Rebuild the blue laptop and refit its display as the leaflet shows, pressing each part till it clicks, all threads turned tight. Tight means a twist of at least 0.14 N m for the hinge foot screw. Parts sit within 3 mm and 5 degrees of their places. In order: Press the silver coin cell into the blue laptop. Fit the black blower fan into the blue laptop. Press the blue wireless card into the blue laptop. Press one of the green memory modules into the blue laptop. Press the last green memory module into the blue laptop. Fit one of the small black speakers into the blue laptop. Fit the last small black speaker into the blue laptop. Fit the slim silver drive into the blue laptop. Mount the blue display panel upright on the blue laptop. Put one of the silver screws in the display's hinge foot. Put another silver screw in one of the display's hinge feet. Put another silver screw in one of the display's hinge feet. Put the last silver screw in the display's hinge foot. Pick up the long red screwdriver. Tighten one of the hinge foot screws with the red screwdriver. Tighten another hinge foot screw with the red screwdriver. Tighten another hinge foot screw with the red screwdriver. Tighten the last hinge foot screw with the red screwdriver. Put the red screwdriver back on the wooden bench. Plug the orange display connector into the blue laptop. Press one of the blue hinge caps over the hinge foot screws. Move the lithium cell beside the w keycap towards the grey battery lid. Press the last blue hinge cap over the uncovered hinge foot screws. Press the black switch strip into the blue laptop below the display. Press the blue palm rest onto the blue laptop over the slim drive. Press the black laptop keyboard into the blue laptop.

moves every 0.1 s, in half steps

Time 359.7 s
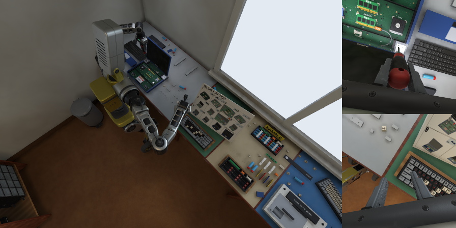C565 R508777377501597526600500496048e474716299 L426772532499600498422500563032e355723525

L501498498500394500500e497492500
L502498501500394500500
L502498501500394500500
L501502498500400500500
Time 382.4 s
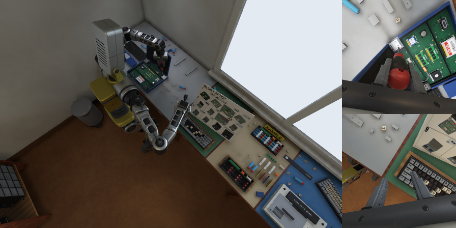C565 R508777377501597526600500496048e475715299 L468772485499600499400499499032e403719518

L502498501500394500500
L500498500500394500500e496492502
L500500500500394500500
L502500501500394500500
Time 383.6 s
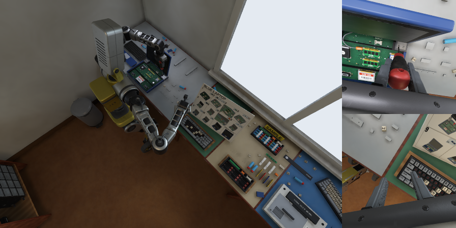C565 R508777377501597526600500496048e475715299 L468772486501600501564500423032e403718518

L500500500500400500500
L500510500500438500500
L500518500500484500500
Re498500499 L500514500500540500500e499500502
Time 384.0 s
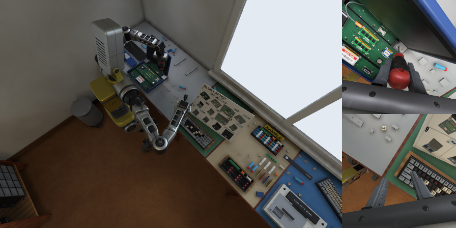C565 R508777377501597526600501496048e475715299 L468774486501600502595500470032e403719518

L500508500500582500500e496498502
L501508498500604500500e496502502
L501508498500608500500e500504500
L501508498500608500500e500504500
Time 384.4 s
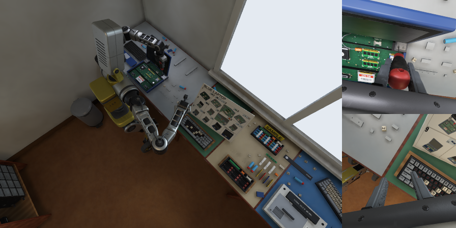C565 R508777377501597526600500496048e475715299 L468774486502600501555500416032e403718518

L500508500500608500500e500504500
L500508500499610502500e496502502
L498508499499610502500
L498508499500608500500
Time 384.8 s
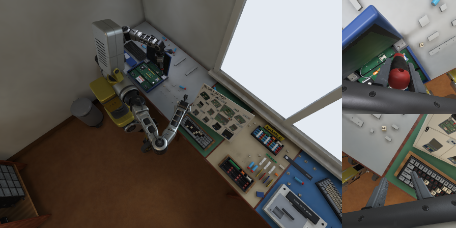C565 R508777377501597526600500496048e474715299 L468774486502600500489500401032e403718518

L498508499500608500500
L497508500499608502500
L497508500499610502500e497500500
L497508500500610500500e500498500
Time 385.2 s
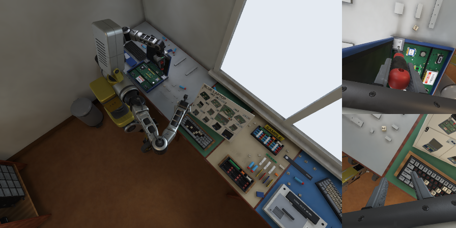C565 R508777377501597526600500496048e474715299 L468774486501600498416500445032e403719518

L497508500500608500500e504502498
L497508500502608501500e504504498
L497508500502610501500e504502498
L499508502502610501500e504504498
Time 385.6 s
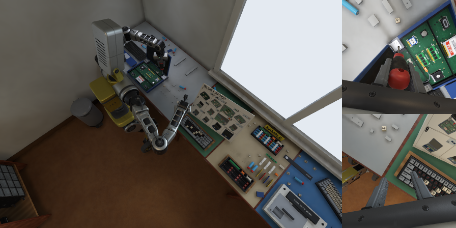C565 R508777377501597526600500496048e475715299 L468774485499600499402500520032e403719518

L498508503500608500500e501504498
L498508503500608500500e500502500
L498508503500608500500e500500500
L499508502502610501500
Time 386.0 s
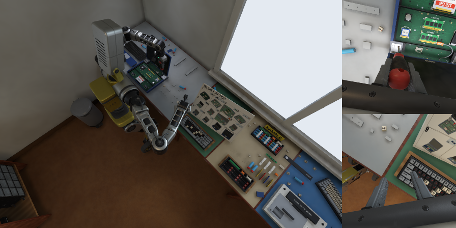C565 R508777377501597526600500496048e475715299 L467774486499600499445500583032e403719518

L500508503502610501500
L500508503502608501500
L499508504500600500500
L500508503500566500500
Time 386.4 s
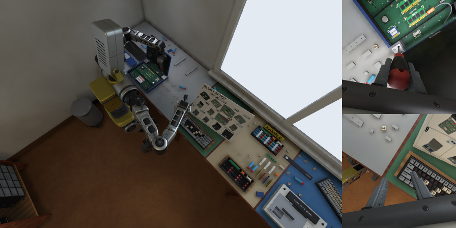C565 R508777377501597526600500496048e475715299 L467774486498600501518499598032e404719518

hold
hold
hold
L499498502
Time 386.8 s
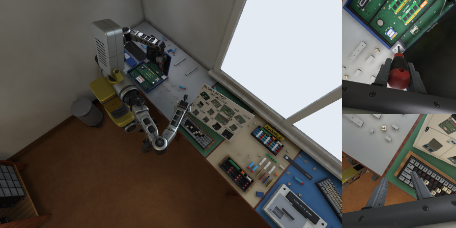C565 R508777377501597526600500496048e475715299 L467774486498600501529500596032e404720518

L499490502501494498500e496488502
L499488502500458500500e496486502
L498492499500418500500e500494500
L501498498500398500500e500500500
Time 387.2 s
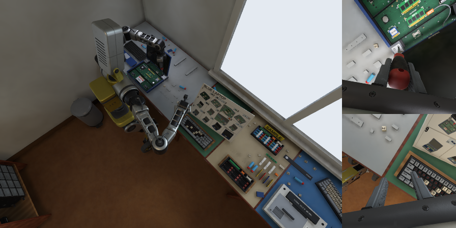C565 R508777377501597526600500496048e475715299 L467772486498600501499499600032e403718518

L501500498500394500500
L501500498500394500500
L501500498500394500500e500498500
L501500498500394500500
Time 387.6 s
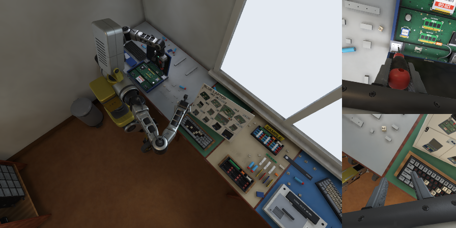C565 R508777377501597526600500496048e475714299 L467772486498600499429499570032e403718518

L500500500500394500500
L500500500500394500500e497498500
L501498498500392500500
L501498498500392500500
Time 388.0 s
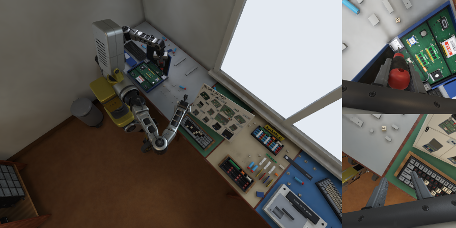C565 R508777377501597526600500496048e474716299 L467773485499600498400499499032e403718518

L502498501500394500500e500494500
L502502501500394500500
L502500501500394500500
L500500500500394500500
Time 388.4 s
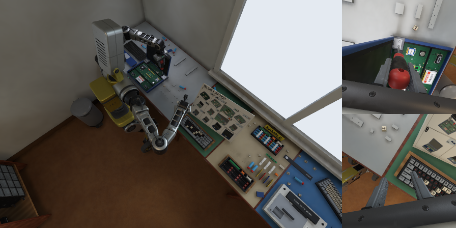C565 R508777377501597526600500496048e474715299 L468772486501600498423500436032e403718518

L500498500500394500500e500496500
L502500501500394500500
L500500503500392500500e500494500
L499500502500392500500
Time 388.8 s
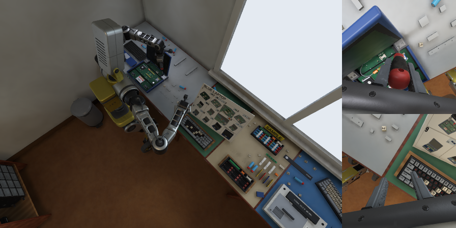C565 R508777377501597526600501496048e475714299 L468773486502600500501500400032e402717518

L499498502500394500500
L500500500500394500500e501492498
L502500501500394500500
L499498502500394500500
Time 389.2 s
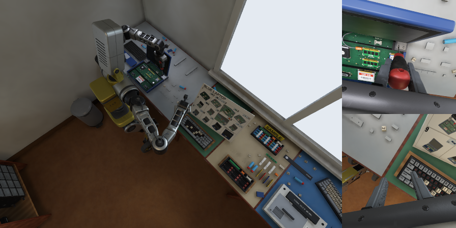C565 R508777377501597526600500496048e474716299 L468773486501600501564500423032e403716518

L499500502500400500500
L500512500500436500500
L501518498501484498500
L500514500501540498500
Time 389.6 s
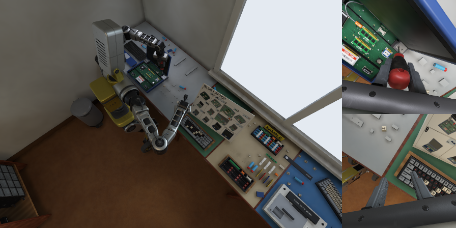C565 R508777377501597526600500496048e474715299 L468774486501600502595500470032e403717518

L500508500500584500500e500500500
L500508500499604502500e500498500
L501508498500608500500
L500508500500608500500
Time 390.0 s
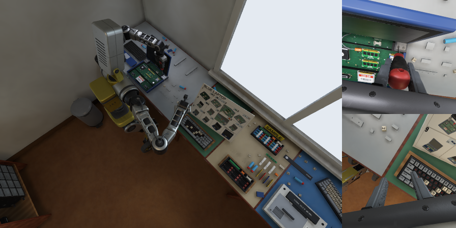C565 R508777377501597526600500496048e475715299 L468774486502600501555500416032e403717518

L500508500500608500500
L500508500499608502500
L498508499500610500500e500502500
L498508499500610500500e500500500
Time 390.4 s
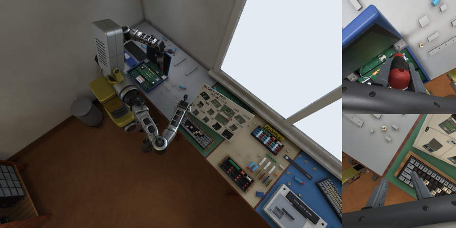C565 R508777377501597526600500496048e475715299 L468774486502600499480500402032e402718518

L498508499500608500500e500502500
L497508500502608501500e500504500
L497508500502610501500e500502500
L497508500500610500500
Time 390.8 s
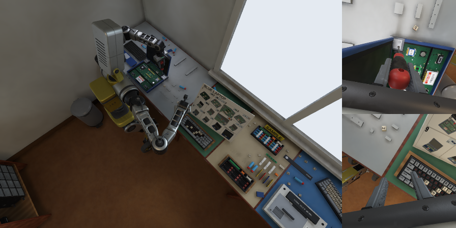C565 R508777377501597526600500496048e475715299 L468774485501600498416500445032e403718518

L499508502499608502500
L499508502502608501500
L497508500502608501500
L496508502500610500500e500502500
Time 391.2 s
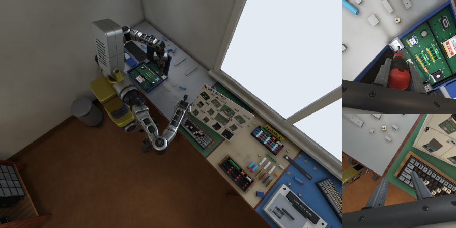C565 R508777377501597526600500496048e475715299 L468774485499600499402500520032e403719518

L498508503500610500500e500498500
L498508503502608501500e504500498
L499508502502608501500e505502497
L498508503502608501500e500500500
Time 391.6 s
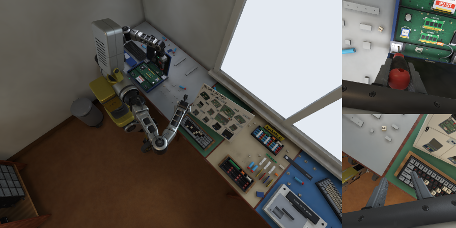C565 R508777377501597526600500496048e475715299 L467774485498600499437500578032e404718518

L499508504500610500500
L499508504500610500500
L500508503502602501500
L500508503502564501500
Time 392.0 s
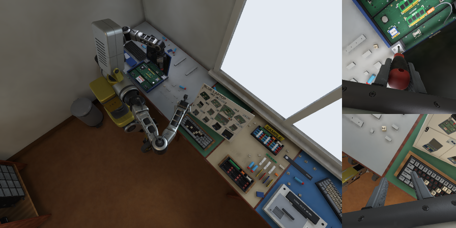C565 R508777377501597526600500496048e475715299 L467774486498600501519500598032e404719518

L500508503500526500500
hold
hold
L500498500
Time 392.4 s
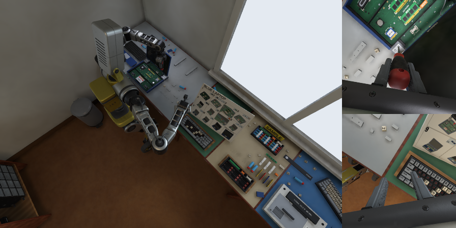C565 R508777377501597526600500496048e475715299 L467774486498600501529500596032e404719518

L500490500501494498500
L500488500500456500500e500490500
L498492499500418500500e500492500
L500498500500398500500e500496500
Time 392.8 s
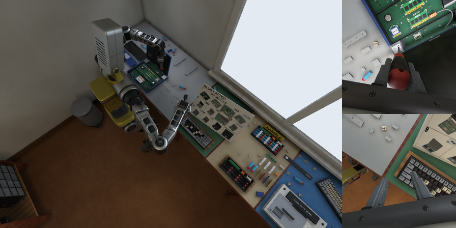C565 R508777377501597526600500496048e475714299 L467772486498600500489499599032e404717518

L500500500500394500500
L501500498500394500500
L501500498500394500500e501492498
L501500498500394500500
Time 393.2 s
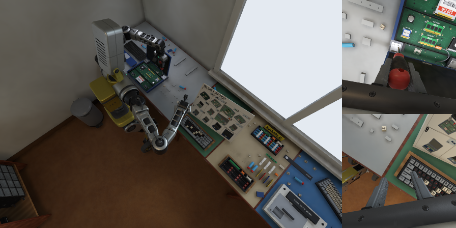C565 R508777377501597526600500496048e475715299 L467773486499600499422500563032e403717518

L501500498500400500500
L500508500500436500500
L500518500500482500500
L500514500500532500500
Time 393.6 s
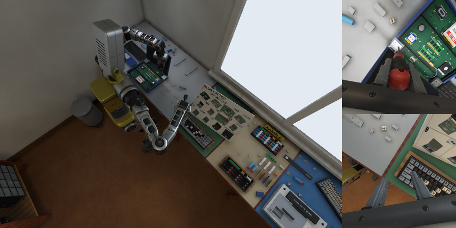C565 R508777377501597526600500496048e474715299 L467774486499600499406500533032e403718518

L499508502502568501500
L499508502500586500500
L499508502500582500500e500500500
L499508502502554501500
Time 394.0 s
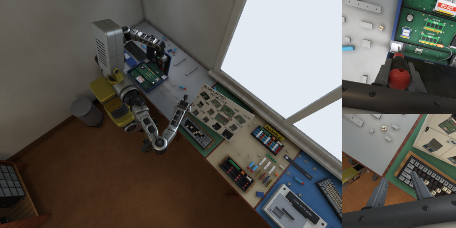C565 R508777377501597526600500496048e474715299 L467774486499600499433500574032e403718518

hold
hold
L499508502500504500500
hold
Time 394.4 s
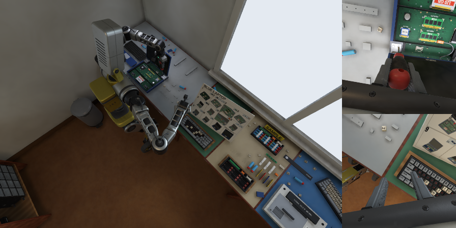C565 R508777377501597526600500496048e475715299 L467774486499600499440500580032e404718518

hold
L499506502502490501500
L499502502502478501500
L499490502500482500500
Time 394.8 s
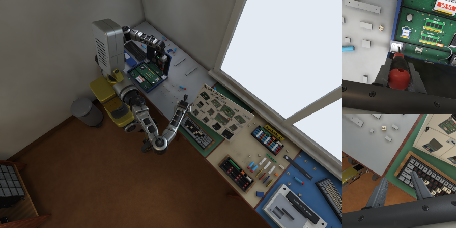C565 R508777377501597526600500496048e475715299 L467774486498600499434500575032e403718518

L500478500500490500500
L501478498502484501500
L504488498502470501500
L503496500500452500500
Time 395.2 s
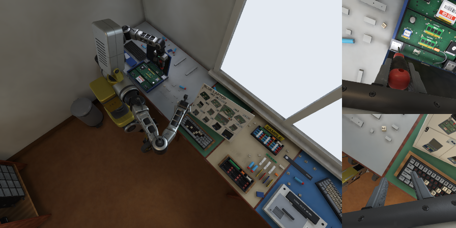C565 R508777377501597526600500496048e475715299 L468771486498600499421499561032e404716518

L503498500500438500500e496496502
L500500500500424500500
L501498498500412500500
L503498500500402500500e496496502
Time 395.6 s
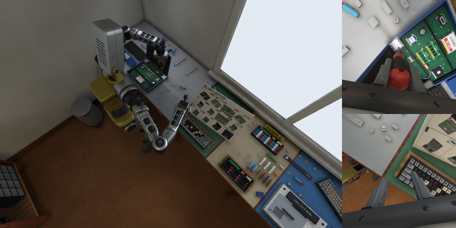C565 R508777377501597526600500496048e475715299 L468770485499600498400499507032e404716518

L503498500500396500500
L503500500501392498500e501492498
L504500498501392498500
L503498500500392500500
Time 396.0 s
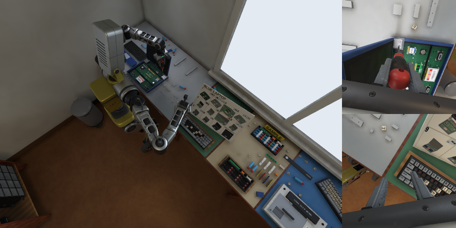C565 R508777377501597526600500496048e474716299 L469771485501600499419500442032e403715518

L503498500500392500500e500494500
L503500500500392500500
L504500498500392500500
L504500498498390499500e501494498
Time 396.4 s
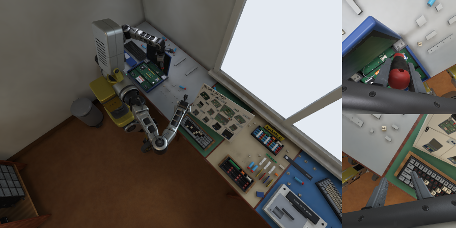C565 R508777377501597526600500496048e475715299 L469770485501600500495500400032e404714517

L503500500500390500500
L503500500500392500500
L503500500500392500500
L503500500501392498500e501490498
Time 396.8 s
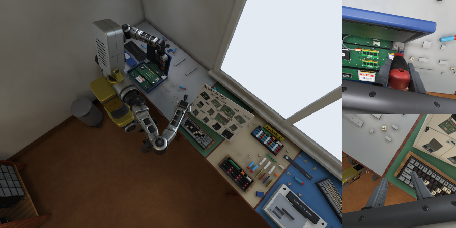C565 R508777377501597526600500496048e475715299 L470770485501600501568500427032e405714517

L501500498501392498500
L501498498500394500500
L503500500500398500500
L503500500500406500500e507490495
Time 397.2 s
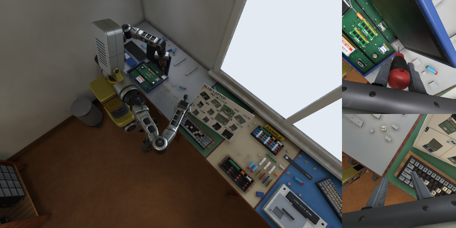C565 R508777377501597526600500496048e475715299 L470770485500600502599500486032e406712516

L501500498500414500500
L502498501500426500500
L502500501500436500500
L501500498501446498500
